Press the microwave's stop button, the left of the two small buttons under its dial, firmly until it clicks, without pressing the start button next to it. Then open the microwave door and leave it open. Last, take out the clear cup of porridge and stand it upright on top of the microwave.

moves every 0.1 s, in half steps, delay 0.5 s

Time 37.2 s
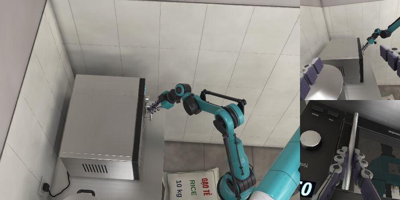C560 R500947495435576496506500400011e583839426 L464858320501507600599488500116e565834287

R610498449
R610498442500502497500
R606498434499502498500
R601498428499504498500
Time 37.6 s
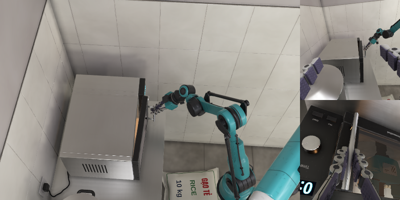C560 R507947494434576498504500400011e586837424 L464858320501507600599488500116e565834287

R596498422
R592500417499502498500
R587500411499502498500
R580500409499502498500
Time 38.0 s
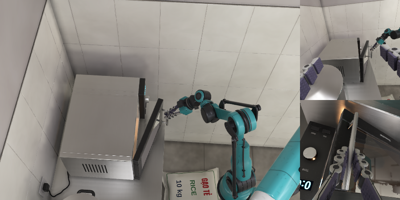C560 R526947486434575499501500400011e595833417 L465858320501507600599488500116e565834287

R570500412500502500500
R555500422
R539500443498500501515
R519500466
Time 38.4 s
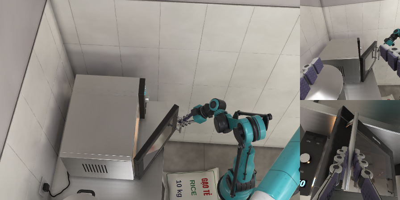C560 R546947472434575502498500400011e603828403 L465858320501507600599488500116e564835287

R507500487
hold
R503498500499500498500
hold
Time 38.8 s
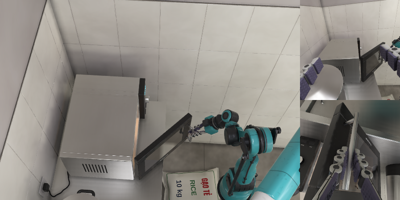C560 R557947459434575503496501400011e605827393 L465858319501507600599488500116e564835287

R513494500
R533488499
R549482509500496500500
R557480529500492500500
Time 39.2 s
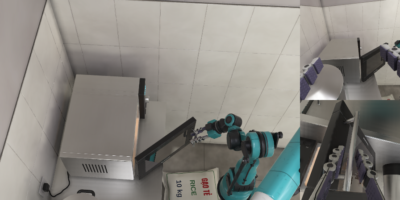C560 R559947455434575503496500400026e606826391 L464858319501507600599488500116e564835287

R546478560500486500500
R530480594500478500500
R513482618500472500500
R502486630501470502500
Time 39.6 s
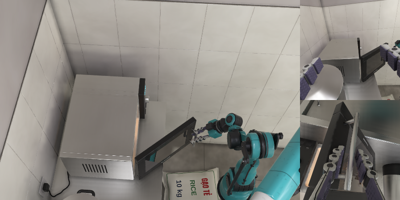C560 R562946455435576502496500400026e606826388 L464858319501507600599488500116e564834287

R490486621501468502500
R475484595501470502500
R449484557500470500500
R419486512501472502500
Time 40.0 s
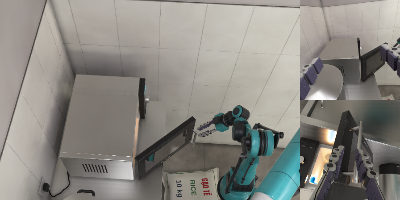C560 R569943466434575496506500400026e607827401 L465858319501507600599488500116e564835287

R397486475501472502500
R388486454501474502500
R406486445501476502500
R441490437500480503500
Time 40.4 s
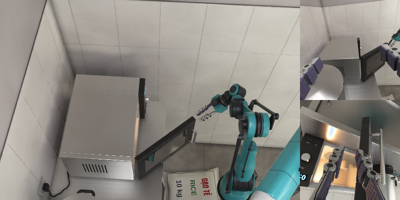C560 R566941486436575483525500403026e606832418 L465858320501507600599488500116e564835287

R485492427500486503500
R525494420500490503500
R550494416
R561496414500494500500
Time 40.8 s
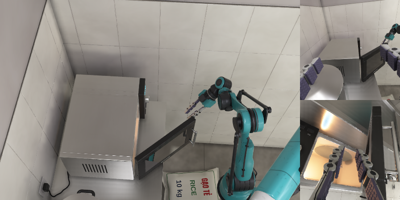C560 R551939484440575473540500408026e601833419 L464858320501507600599488500116e564835287

R563498413500494500500
R560498412500494500500
R553498410500494500500
R548496407499494498500
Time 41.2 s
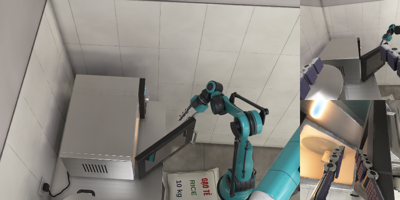C560 R544938473442575467550500413026e600831414 L464858320501507600599488500116e565834287

R543498403499494498500
R539498402499492498500
R534498408500492500500
R528498418
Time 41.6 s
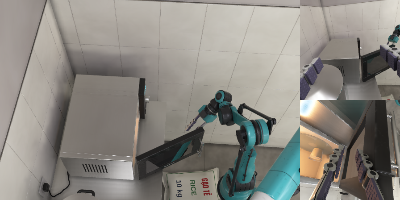C560 R555938458443574466552501415026e603828403 L464858319501507600599488500116e564834287

R522498438498496501500
R513498466
hold
hold
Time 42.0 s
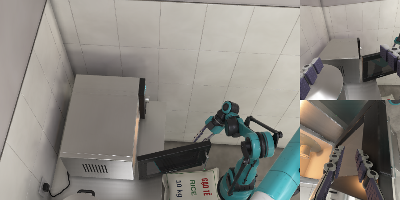C560 R562938441444575464555501416026e606826388 L464858319501507600599488500116e564835287

hold
hold
hold
hold
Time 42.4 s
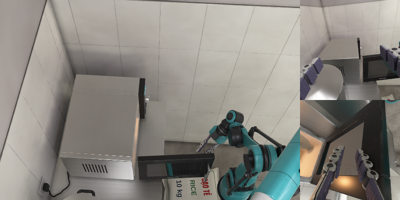C560 R566938429445574462557501418026e606827377 L465858319501507600599488500116e564835287

hold
hold
R479504512498500501504
R452510524497502505512
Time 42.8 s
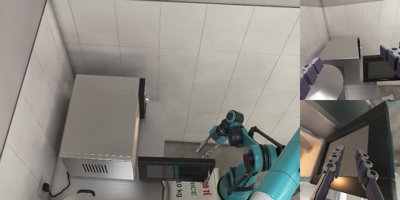C560 R566938429445574462557500418026e606827377 L464858319501507600599488500116e564835287

R425518538494502508500
R407522544493504511510
R395526549492504512500
R387528548490504513521
R383530543490502516500
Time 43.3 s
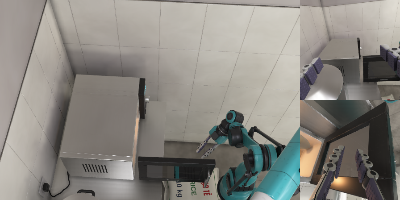C560 R565938429445574462557500418027e606827378 L465858319501507600599488500116e564835287

R381530540488502517529
R380532536490502519500
R378532534490502519523
R379534532490504519500
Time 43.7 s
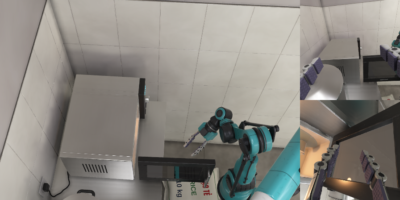C560 R547943438440569459556500417051e601828404 L464858320501507600599488500116e564834287

R377534530490506519509
R377536530490508519500
R380538530490510519505
R380540530490510519500
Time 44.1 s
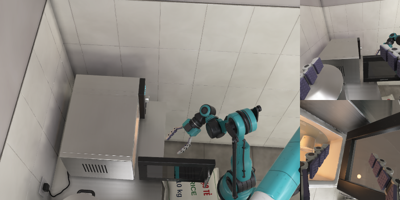C560 R526949445433560455556500417091e589837424 L464858320501507600599488500116e565834287

R382540529490512516504
R384536522491514515500
R388530514494518512500
R393520502498520510500
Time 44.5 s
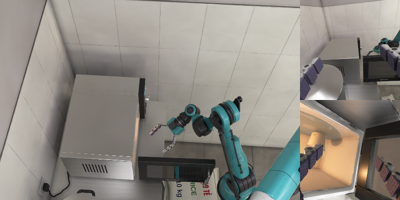C560 R506955450427550454554500416107e579846434 L464858320501507600599488500116e565834287

R400514494498522507500
R407510488498524504500
R413506485500524503500
R425504484501522502500
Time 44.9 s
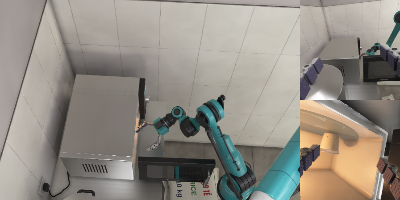C560 R485963456420540456548499412116e566859443 L464858320501507600599488500116e565834287

R440502487502518499500
R464500491
hold
R497496500501502502500
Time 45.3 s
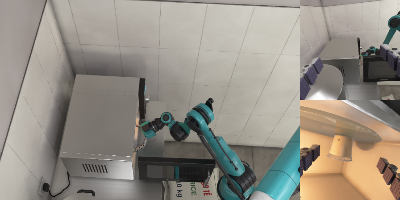C560 R464967455413535466536499407116e554867440 L464858320501507600599488500116e565834287

hold
hold
R487496493
R470496488
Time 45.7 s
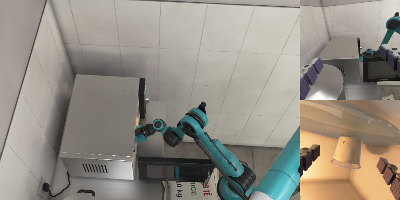C560 R455968454410536474527499404116e550867436 L464858320501507600599488500116e565834287

R452496482
R440494480
R434494476
R434494476
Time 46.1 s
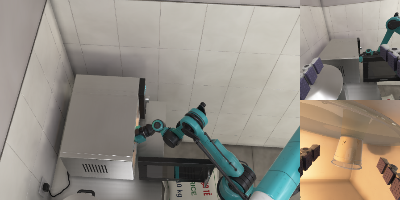C560 R454968454410535475527500404116e550867436 L465858320501507600599488500116e565834287

R442494480
R453494484
R472496491
R489496493
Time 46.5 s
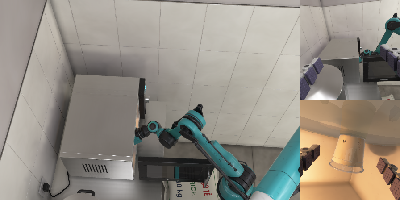C560 R446968451410535475527500404116e547868433 L464858320501507600599488500116e565834287

hold
R502496499500500500460
R503496500500498500460
R503496500500498500460
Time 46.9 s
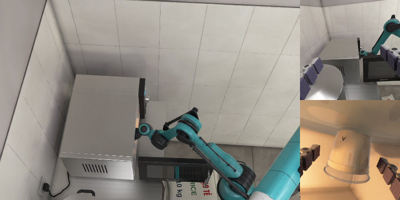C560 R435968448410536475527500404116e542871429 L464858320501507600599488500116e565834287

R503496500498500501464
hold
hold
hold
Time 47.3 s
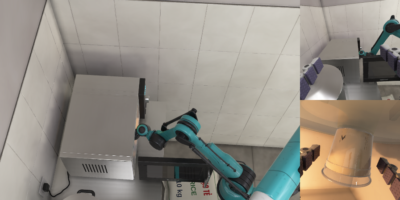C560 R434968447410535475527500404116e542871429 L465858319501507600599488500116e565834287

R502492499
R502488499500500500492
R502482499
R502480499
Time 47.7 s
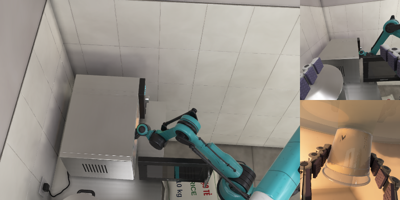C560 R434968448410535474527500404080e542871430 L465858319501507600599488500116e565834287

R503482497501500502500
R503488497501500502504
hold
hold
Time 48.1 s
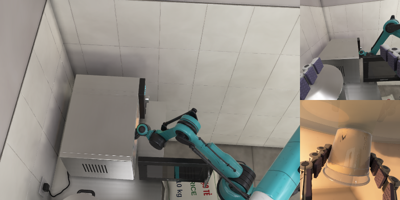C560 R434967448410535474527499404078e542871429 L464858320501507600599488500116e565834287

hold
hold
hold
hold
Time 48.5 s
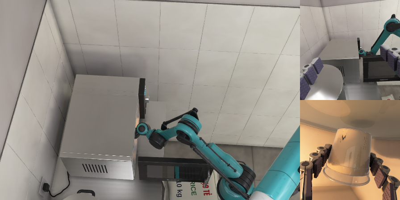C560 R434965447410535475527500404078e543869429 L465858320501507600599488500116e565834287

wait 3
R522494505
R546492512
R566492518
R575492519
R586492523500498500500
R597492527500494500500
R608492531500490500500
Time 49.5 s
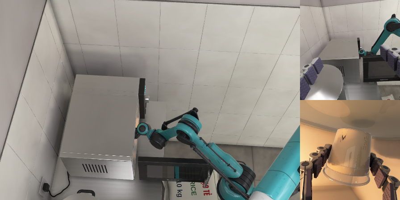C560 R435965448410535475527500404078e543869429 L464858320501507600599488500116e565834287

R613494534500486500500
R617494536500482500500
R621494538500478500500
R622494540500474500500
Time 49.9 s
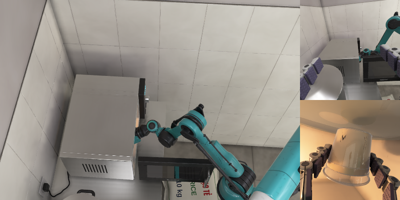C560 R449964452410535474527500404078e548866432 L464858320501507600599488500116e565834287

R624492538500470500500
R614486536500470500500
R605474534500472500500
R590456528500476500500
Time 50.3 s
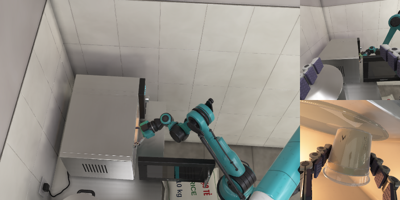C560 R469964458412535467535500406078e557864440 L465858320501507600599488500116e565834287

R575440522500480500500
R555420514
R538402508500492500500
R523384502500498500500
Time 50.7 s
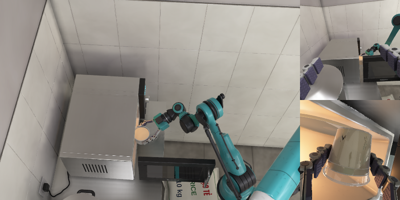C560 R492963465420535451552500415078e570863449 L465858320501507600599488500116e565834287

R512374498500502500500
R505368496
R502366496500506503500
R496370495498506504500
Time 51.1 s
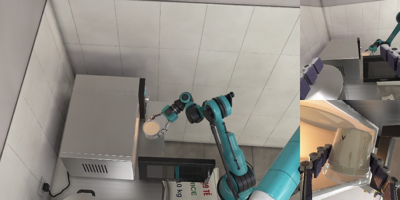C560 R502953469425535445559500419078e577858448 L464858320501507600599488500116e565834287

R489378496497506503500
R475394497498506501500
R460412499498506501500
R443432500500506503500
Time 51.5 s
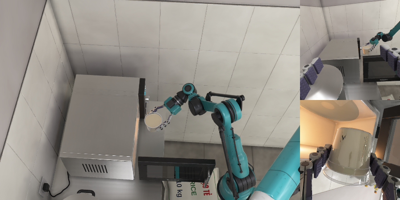C560 R504931469425537445559500419078e583845436 L464858320501507600599488500116e565834287

R430448503500506503500
R414466503500506503500
R404480503500508503500
R394492503
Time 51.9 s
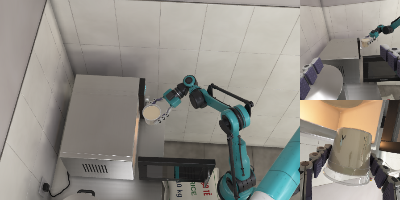C560 R500910469423536448556500417078e589835422 L465858320501507600599488500116e565834287

R394498503500508500500
R400502504
R412504502500506500500
R427506502501506502500
